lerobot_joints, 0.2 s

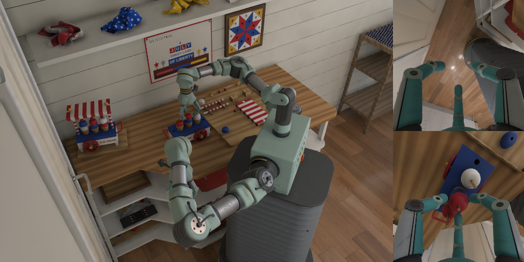R joints 103 33 -96 85 -117 113 51, 557 -192 174, 1 -1 -100, -81 59 -1, 48, tips 0 -32 146, 28 16 146, -28 16 146. L joints 135 71 -100 128 -108 134 -54, 304 337 278, 0 0 -100, 42 -91 0, 60, tips 0 38 147, 33 -18 146, -33 -19 147. Torso joints 320. Base. Camera -163 1065 1395, 35 -64 -68, -90 -44 -4
{"right_j1.pos": 103.1, "right_j2.pos": 32.9, "right_j3.pos": -95.7, "right_j4.pos": 85.0, "right_j5.pos": -117.0, "right_j6.pos": 112.7, "right_j7.pos": 50.9, "right_grip.pos": 34, "right_thumb_x.pos": 0.0, "right_thumb_y.pos": -32.2, "right_thumb_z.pos": 146.3, "right_index_x.pos": 27.8, "right_index_y.pos": 16.2, "right_index_z.pos": 146.1, "right_middle_x.pos": -27.6, "right_middle_y.pos": 15.5, "right_middle_z.pos": 145.9, "left_j1.pos": 134.7, "left_j2.pos": 71.2, "left_j3.pos": -99.9, "left_j4.pos": 128.4, "left_j5.pos": -108.1, "left_j6.pos": 134.3, "left_j7.pos": -54.3, "left_grip.pos": 42, "left_thumb_x.pos": 0.0, "left_thumb_y.pos": 38.0, "left_thumb_z.pos": 146.8, "left_index_x.pos": 32.8, "left_index_y.pos": -18.4, "left_index_z.pos": 146.2, "left_middle_x.pos": -32.6, "left_middle_y.pos": -19.0, "left_middle_z.pos": 146.7, "t1.pos": 320.4, "forward.pos": 0.0, "left.pos": 0.0, "turn_left.pos": 0.0}

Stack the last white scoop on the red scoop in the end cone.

{"right_j1.pos": 106.8, "right_j2.pos": 33.2, "right_j3.pos": -96.7, "right_j4.pos": 83.2, "right_j5.pos": -116.1, "right_j6.pos": 115.5, "right_j7.pos": 47.9, "right_grip.pos": 37, "right_thumb_x.pos": 0.0, "right_thumb_y.pos": -35.2, "right_thumb_z.pos": 146.3, "right_index_x.pos": 30.8, "right_index_y.pos": 18.2, "right_index_z.pos": 146.1, "right_middle_x.pos": -30.6, "right_middle_y.pos": 17.5, "right_middle_z.pos": 145.9, "left_j1.pos": 134.7, "left_j2.pos": 71.2, "left_j3.pos": -99.9, "left_j4.pos": 128.4, "left_j5.pos": -108.1, "left_j6.pos": 134.3, "left_j7.pos": -54.2, "left_grip.pos": 42, "left_thumb_x.pos": 0.0, "left_thumb_y.pos": 38.3, "left_thumb_z.pos": 146.0, "left_index_x.pos": 33.2, "left_index_y.pos": -18.5, "left_index_z.pos": 146.3, "left_middle_x.pos": -32.8, "left_middle_y.pos": -18.5, "left_middle_z.pos": 146.3, "t1.pos": 320.5, "forward.pos": 0.0, "left.pos": 0.0, "turn_left.pos": 0.0}
